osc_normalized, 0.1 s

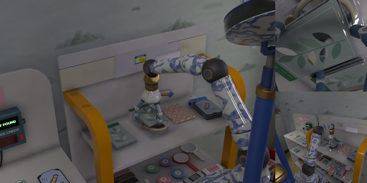R 572 103 65, 1 -1 -100, -50 86 -1, 115, tips 0 -71 147, 52 28 147, -59 32 147. Base. Camera -607 900 950, 75 -46 -47, -53 -85 -2

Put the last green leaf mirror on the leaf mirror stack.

[-0.014, 0.177, -0.001, 0.003, -0.004, 0.005, -0.41, 0.000, 0.000, 0.000, 0.000, 0.000, 0.000, 0.000, 0.000, 0.000, 0.000, 0.000, 0.000]
